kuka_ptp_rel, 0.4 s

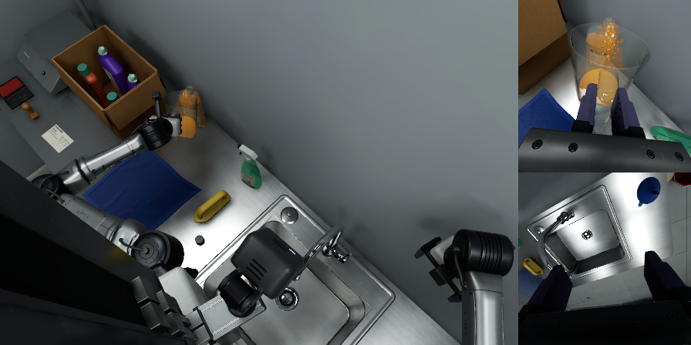R joints 128 26 -107 79 -57 97 -130, 550 -140 550, 0 0 -100, 0 -100 0, 94. L joints 103 127 -105 125 39 -61 -119, 251 690 293, 48 59 -65, 78 -63 0, 22. Torso joints 512. Base. Camera 156 -99 1386, 20 39 -90, 86 -50 -2

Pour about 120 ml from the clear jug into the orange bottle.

L: PTP_REL {A1 5.03, A2 5.97, A3 -10.91, A4 4.57, A5 -20.99, A6 5.05, A7 8.47}
L: GRIP(0.0)
